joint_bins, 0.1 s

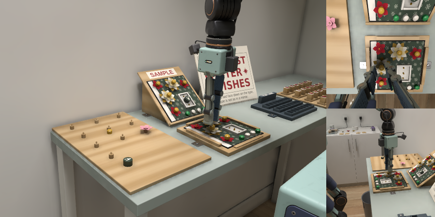R joints 29 39 2 104 -2 37 -38, 463 -232 69, 0 0 -100, 19 -98 0, 24. Torso joints 372. Base. Camera 1 422 363, 66 -67 -34, -70 -71 4

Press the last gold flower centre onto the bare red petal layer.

119 127 126 124 130 133 141 46 128 128 128 128
